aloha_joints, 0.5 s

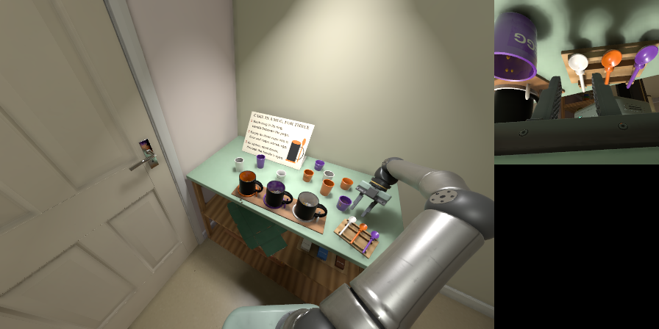R joints 65 56 39 71 -17 95 -152, 431 -342 71, -32 48 -82, -83 -56 0, 35. Torso joints 424. Camera 18 147 668, 78 -2 -63, -3 -100 0
[1.131, 0.985, 0.676, 1.232, -0.303, 1.664, -2.648, 0.32, 0.424]

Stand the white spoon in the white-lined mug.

[1.122, 1.004, 0.672, 1.230, -0.327, 1.671, -2.680, 0.32, 0.424]
